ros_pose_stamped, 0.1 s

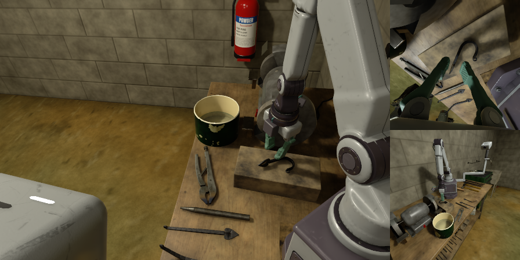R 280 -79 126, 7 -2 -100, -100 5 -7, 24. Camera -63 363 698, 64 -37 -68, -55 -83 -6
pose: {position: {x: 0.2802, y: -0.0793, z: 0.1262}, orientation: {x: -0.688, y: 0.725, z: -0.032, w: 0.016}}
gripper: {position: 0.0240}

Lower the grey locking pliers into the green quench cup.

pose: {position: {x: 0.2801, y: -0.0785, z: 0.1512}, orientation: {x: -0.719, y: 0.694, z: -0.025, w: 0.016}}
